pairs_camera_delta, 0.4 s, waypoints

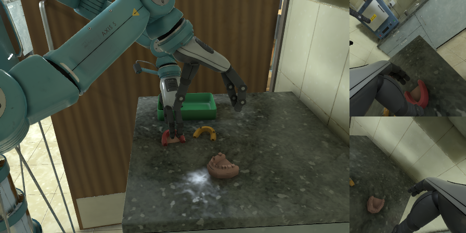R 63 -25 561, 1 87 49, 100 -4 4, 96, tips 15 -12 123, 21 106 124, 4 106 125. L -12 28 811, 1 87 49, -26 -47 85, 66, tips 15 -6 125, 21 -88 126, 4 -87 125. Camera 461, -1 -87 -49

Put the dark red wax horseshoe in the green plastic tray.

R: position x=+0 y=+0 z=+0 | L: position x=+0 y=+20 z=+11 rotation rx=+0.0 ry=+0.1 rz=-0.1 grip=+3 thumb thumb_x=+0 thumb_y=+2 thumb_z=+0 index index_x=+0 index_y=-1 index_z=+0 middle middle_x=+0 middle_y=-1 middle_z=+0
